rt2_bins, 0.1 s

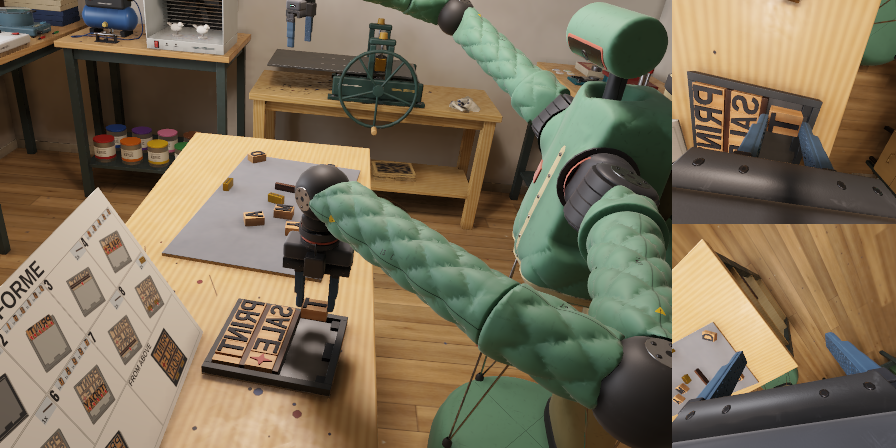R 857 -498 300, 0 0 -100, -22 -98 0, 110. L 584 488 66, -1 0 -100, -100 -1 1, 44. Base. Camera 456 1272 652, 11 -87 -48, -98 -17 8

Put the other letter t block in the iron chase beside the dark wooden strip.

0 128 128 128 128 128 128 0 128 127 124 129 127 128 168 128 128 128
